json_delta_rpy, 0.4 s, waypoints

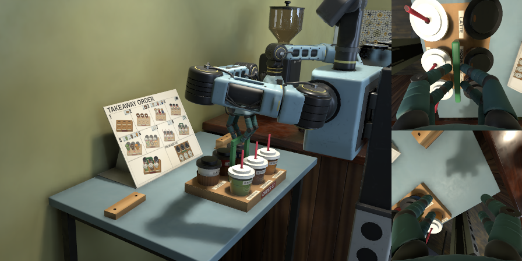R 375 -270 225, 0 0 -100, -57 -82 0, 86, tips 18 -51 131, 19 51 131, -19 51 131, -19 -51 131. L 354 27 184, -1 0 -100, 100 -5 -1, 13, tips 19 13 131, 19 -16 131, -19 -14 131, -19 15 131. Base. Camera -223 1230 612, 51 -81 -30, -84 -54 4

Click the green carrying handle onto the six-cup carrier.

{"right": {"position": {"x": -0.3, "y": 0.3, "z": -0.6}, "rotation": {"roll": 0.1, "pitch": 0.2, "yaw": -0.5}, "grip": 0.76, "thumb": {"thumb_x": 0.0, "thumb_y": 0.4, "thumb_z": 0.0}, "index": {"index_x": 0.0, "index_y": -0.3, "index_z": -0.3}, "middle": {"middle_x": 0.0, "middle_y": 0.3, "middle_z": 0.0}, "ring": {"ring_x": 0.0, "ring_y": -0.3, "ring_z": -0.1}}, "left": {"position": {"x": -3.6, "y": 41.0, "z": 30.5}, "rotation": {"roll": 0.0, "pitch": 0.0, "yaw": 0.6}, "grip": 0.78, "thumb": {"thumb_x": 0.0, "thumb_y": 38.0, "thumb_z": -0.2}, "index": {"index_x": 0.0, "index_y": -34.9, "index_z": 0.4}, "middle": {"middle_x": 0.0, "middle_y": -37.6, "middle_z": -0.1}, "ring": {"ring_x": 0.0, "ring_y": 36.9, "ring_z": -0.4}}, "base": {"forward": 0.0, "left": -0.3, "turn_left": 0.0}}
